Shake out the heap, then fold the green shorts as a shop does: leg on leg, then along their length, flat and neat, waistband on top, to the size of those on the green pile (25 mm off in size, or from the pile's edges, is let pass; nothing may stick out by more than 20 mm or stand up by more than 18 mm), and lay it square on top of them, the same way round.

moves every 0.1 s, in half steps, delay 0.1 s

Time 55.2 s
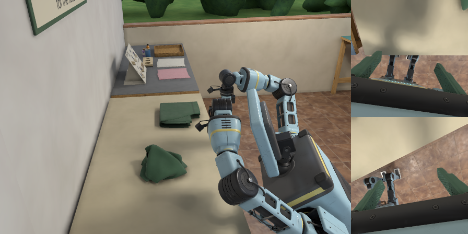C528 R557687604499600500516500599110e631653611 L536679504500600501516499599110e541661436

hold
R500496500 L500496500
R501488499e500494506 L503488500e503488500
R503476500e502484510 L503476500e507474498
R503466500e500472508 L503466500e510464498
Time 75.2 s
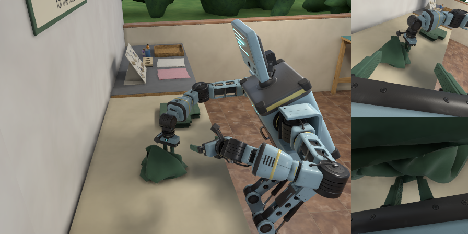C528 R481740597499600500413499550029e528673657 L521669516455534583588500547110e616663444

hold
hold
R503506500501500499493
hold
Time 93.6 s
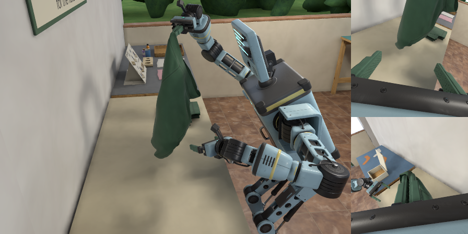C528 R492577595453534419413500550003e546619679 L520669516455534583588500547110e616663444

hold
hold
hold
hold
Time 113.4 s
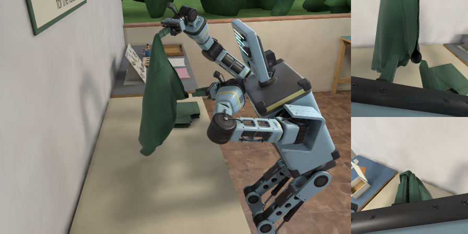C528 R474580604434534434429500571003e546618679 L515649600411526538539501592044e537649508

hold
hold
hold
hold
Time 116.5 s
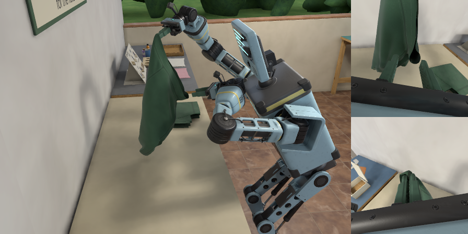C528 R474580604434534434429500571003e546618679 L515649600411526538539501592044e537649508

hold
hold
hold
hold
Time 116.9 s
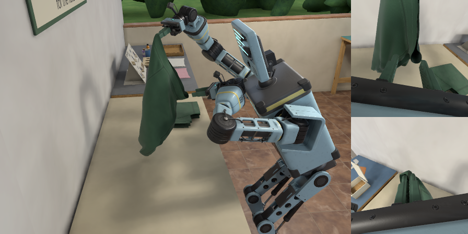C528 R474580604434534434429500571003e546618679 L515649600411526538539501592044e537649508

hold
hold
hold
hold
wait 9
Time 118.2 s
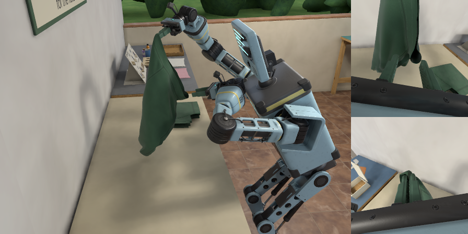C528 R474580604434534434429500571003e546618679 L515649600411526538539501592044e537649508

hold
hold
hold
hold
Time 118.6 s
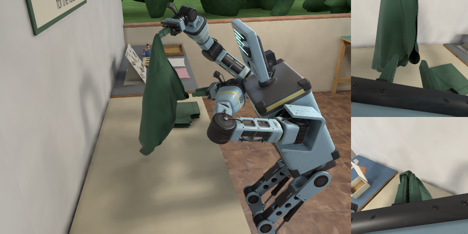C528 R474580604434534434429500571003e546618679 L515649600411526538539501592044e537649508

hold
hold
hold
hold
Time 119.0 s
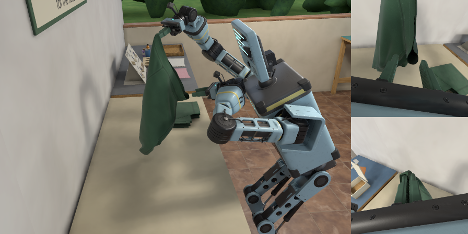C528 R474580604434534434429500571003e546618679 L515649600411526538539501592044e537649508

hold
hold
hold
hold
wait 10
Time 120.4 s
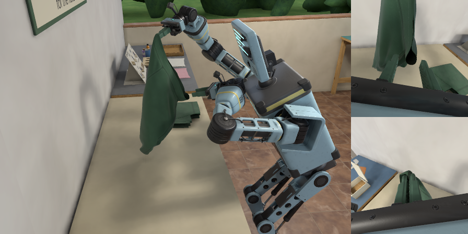C528 R474580604434534434429500571003e546618679 L515649600411526538539501592044e537649508

hold
hold
hold
hold
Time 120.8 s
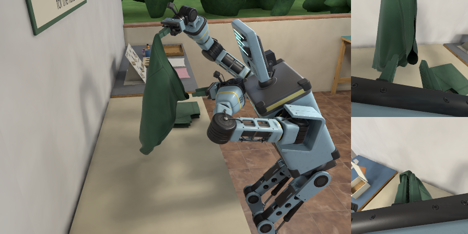C528 R474580604434534434429500571003e546618679 L515649600411526538539501592044e537649508

hold
hold
hold
hold
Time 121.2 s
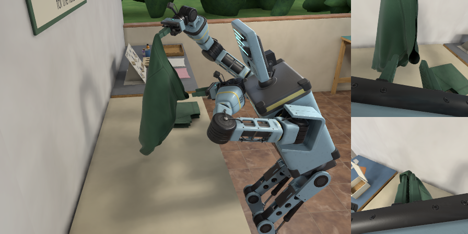C528 R474580604434534434429500571003e546618679 L515649600411526538539501592044e537649508

hold
hold
hold
hold
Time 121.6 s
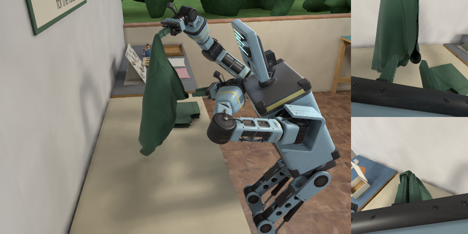C528 R474580604434534434429500571003e546618679 L515649600411526538539501592044e537649508

hold
hold
hold
hold
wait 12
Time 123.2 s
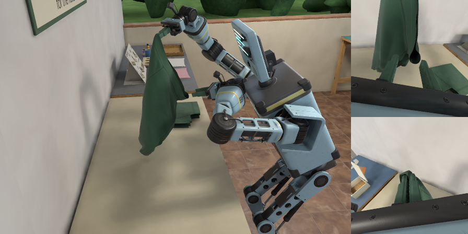C528 R474580604434534434429500571003e546618679 L515649600411526538539501592044e537649508

hold
hold
hold
hold
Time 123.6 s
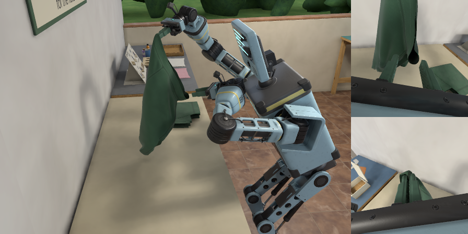C528 R474580604434534434429500571003e546618679 L515649600411526538539501592044e537649508

hold
hold
hold
hold
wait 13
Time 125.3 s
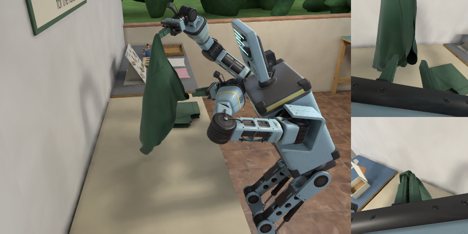C528 R474580604434534434429500571003e546618679 L515649600411526538539501592044e537649508

hold
hold
hold
hold
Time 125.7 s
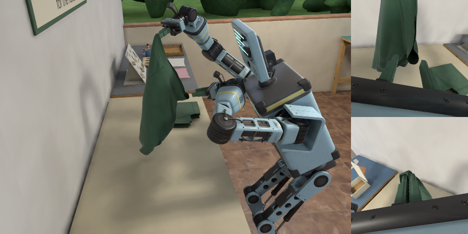C528 R474580604434534434429500571003e546618679 L515649600411526538539501592044e537649508

hold
hold
hold
hold
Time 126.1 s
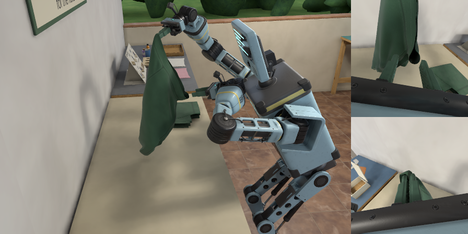C528 R474580604434534434429500571003e546618679 L515649600411526538539501592044e537649508

hold
hold
hold
hold
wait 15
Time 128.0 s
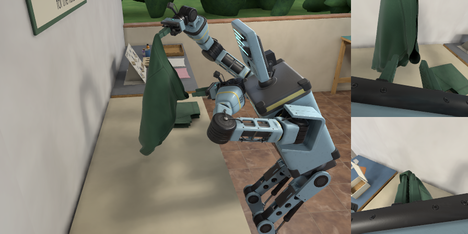C528 R474580604434534434429500571003e546618679 L515649600411526538539501592044e537649508

hold
hold
hold
hold
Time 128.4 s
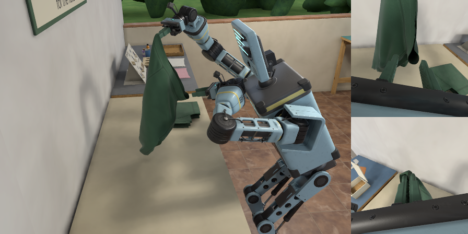C528 R474580604434534434429500571003e546618679 L515649600411526538539501592044e537649508

hold
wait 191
L492506500501502499494
L483512501500506497488e504508484
L480516501498508496500
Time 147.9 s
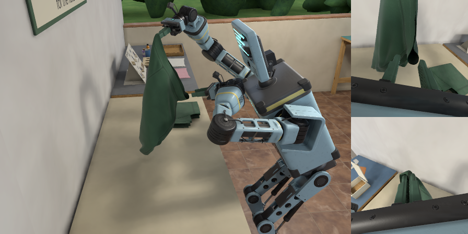C528 R475580604434534434429500571003e546618679 L514650600412527539540500591032e537650508

L483514501498508496494
L483514501498508496500
L483514501498506496500
L485510505497504497500
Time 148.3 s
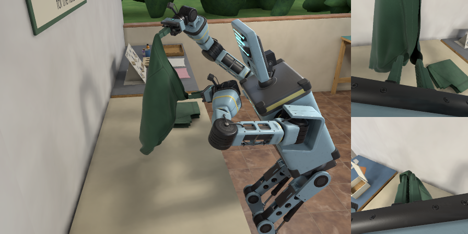C528 R474580604434534434429500571003e546618678 L510653600416530544546500589026e538653503

L485508508
L486506509
L487506507500500500497
L493502504500500500497
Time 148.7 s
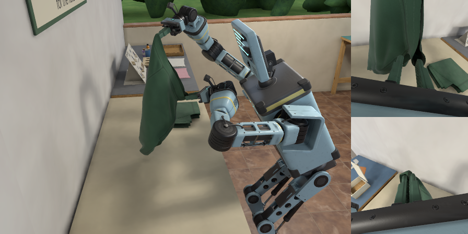C528 R474580604434534434429500571003e546618678 L507655602416531545547500588026e538654503

hold
hold
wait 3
L495504506
L490508510
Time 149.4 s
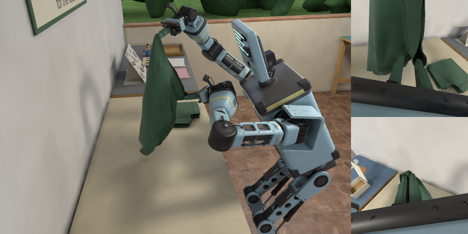C528 R474580604434534434429500571003e546618678 L506655602416531545547500588023e538655504

L486508512
L485506510
L485506508
L485506508
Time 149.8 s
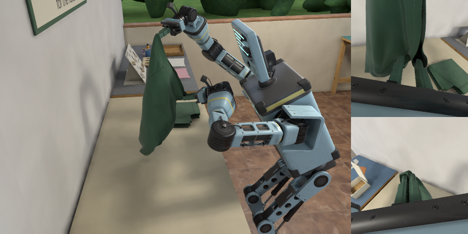C528 R474580604434534434429500571003e546618678 L503657604416531544547500588023e537656506

L483506509e499500504
L486506509e499498504
L490502505
hold
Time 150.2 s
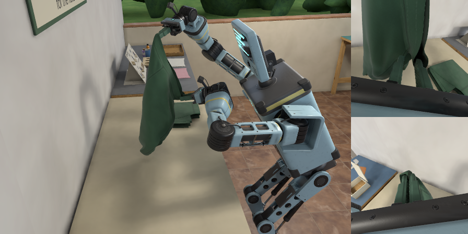C528 R474580604434534434429500571003e546618679 L500658606416531544547500588023e537656507

hold
L503500500
hold
hold
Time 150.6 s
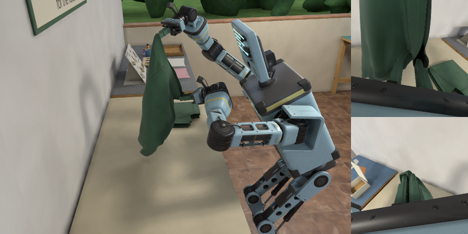C528 R474580604434534434429500571003e546618678 L499658606416531545547500588023e536657507

L500500500
hold
hold
hold
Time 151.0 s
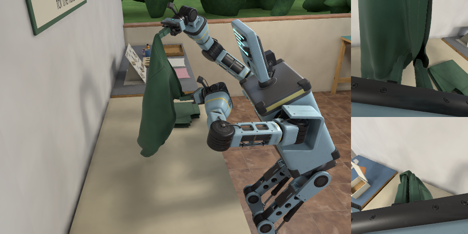C528 R474580604434534434429500571003e546618678 L499658606416531545547500588023e536657507

L500500500500500500493
hold
L501500501
hold
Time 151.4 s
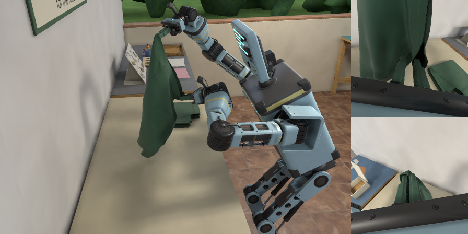C528 R474580604434534434429500571003e546618678 L499658606416531545547500588016e536657507

hold
L500500500501500501493
hold
L501500501500500500500
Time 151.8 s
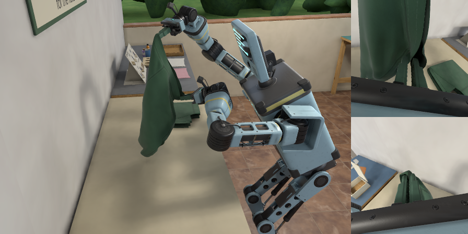C528 R474580604434534434429500571003e546618678 L499658607416531545547500588008e536657507

L501498501500500500492
L501498501
hold
L501500501
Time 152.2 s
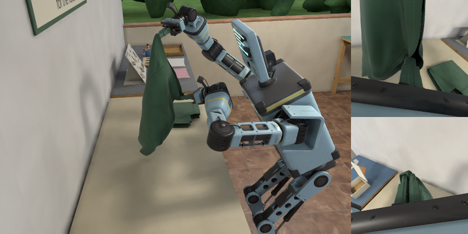C528 R474580604434534434429500571003e546618678 L500658607416531545547500588000e536657507

hold
hold
hold
hold
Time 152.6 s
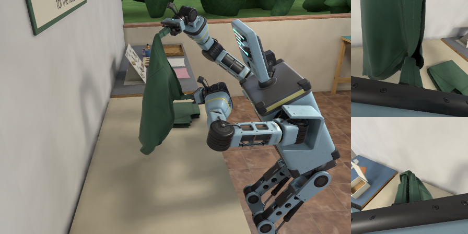C528 R474580604434534434429500571003e546618678 L500658607416531545547500588000e536657508

hold
hold
hold
hold
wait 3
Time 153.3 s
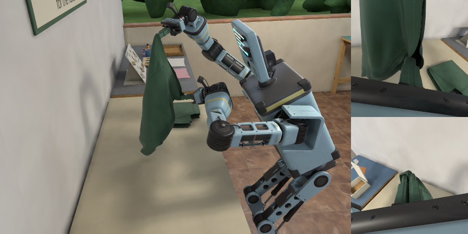C528 R474580604434534434429500571003e546618678 L500658607416531545547500588000e536657508

hold
hold
hold
hold
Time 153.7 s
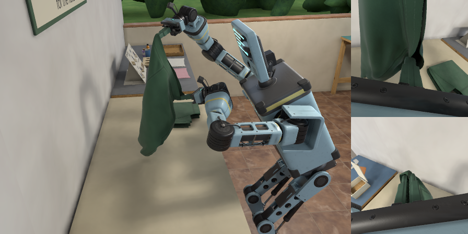C528 R474580604434534434429500571003e546618678 L500658607416531545547500588000e536657508

hold
hold
hold
hold
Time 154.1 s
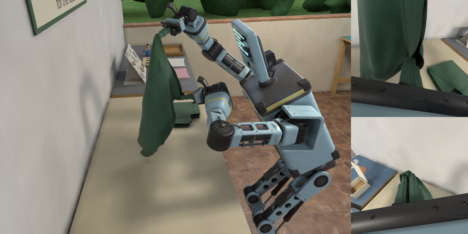C528 R474580604434534434429500571003e546618678 L500658607416531545547500588000e536657508

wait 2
L504498498
L507498496
L508496497
L508496497
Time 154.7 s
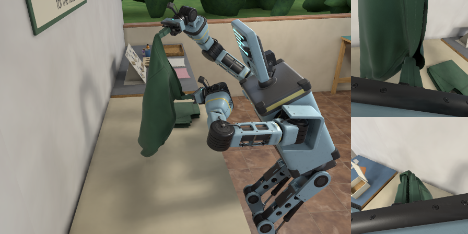C528 R474580604434534434429500571003e546618678 L501658606416531545547500588000e536657507

L510496495
L508498494
L508498494
L507496496
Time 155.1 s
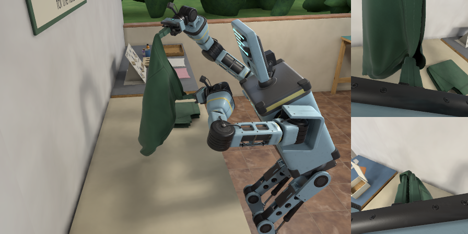C528 R474580604434534434429500571003e546618678 L503657606416531545547500588000e537656507

L508496497
L510496495
L510496495
L507498496
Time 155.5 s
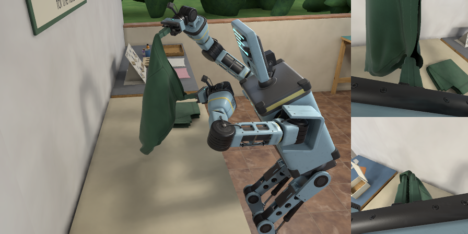C528 R474580604434534434429500571003e546618678 L505656605416531545547500588000e537656506

L507498496
L508496497497500500513
L506496497492502503500
L503498497485506508525
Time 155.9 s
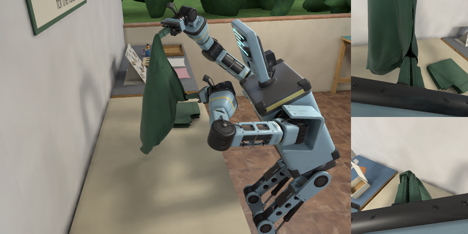C528 R474580604434534434429500571003e546618678 L506655604416531544547502588009e537655506

L501500499482508510500e505480491
L501500499483508509500
L499500499489504506500
L500500500
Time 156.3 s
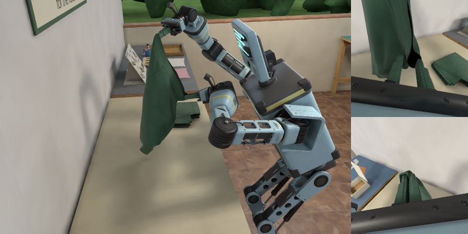C528 R474580604434534434429500571003e546618679 L506655603416531545551516585027e538651504

hold
hold
hold
hold
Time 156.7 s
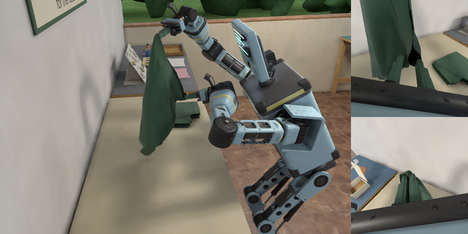C528 R474580604434534434429500571003e546618679 L506655603416531545551517584027e538651504

hold
hold
hold
hold
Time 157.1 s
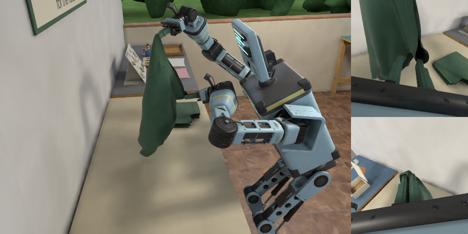C528 R474580604434534434429500571003e546618679 L506655603416531545551517584027e538651504

hold
hold
hold
hold
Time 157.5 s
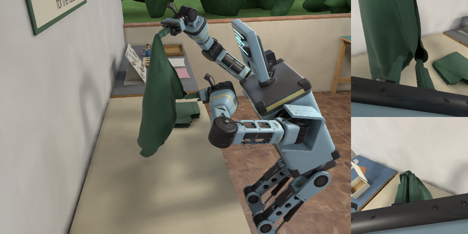C528 R474580604434534434429500571003e546618679 L506655603416531545551517584027e538651504

hold
hold
hold
hold
hold
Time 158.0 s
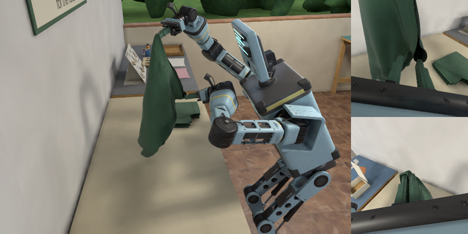C528 R474580604434534434429500571003e546618679 L506655603416531545551517584027e538651504

hold
hold
hold
hold
